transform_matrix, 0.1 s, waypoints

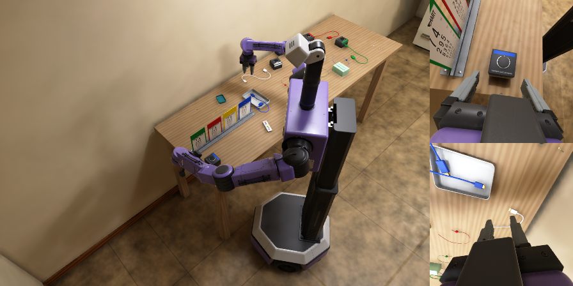R 383 -637 133, -3 -8 -100, 98 -21 -1, 38. L 520 51 64, -40 -48 -78, -77 64 0, 94. Base. Camera 149 1069 1523, 18 -61 -77, -98 -20 -7
right matrix: 0.213 0.977 -0.025 0.383 0.974 -0.214 -0.076 -0.637 -0.080 -0.008 -0.997 0.133; gripper: 0.038
left matrix: -0.499 -0.770 -0.399 0.520 -0.601 0.638 -0.481 0.051 0.625 0.000 -0.781 0.064; gripper: 0.094
base: 0.000 0.000 0.000

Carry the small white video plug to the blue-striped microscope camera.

right matrix: -0.230 0.973 0.026 0.399 0.966 0.232 -0.119 -0.663 -0.122 -0.002 -0.993 0.126
left matrix: -0.498 -0.770 -0.399 0.520 -0.600 0.638 -0.482 0.051 0.625 -0.001 -0.780 0.064
base: 0.000 0.000 0.001
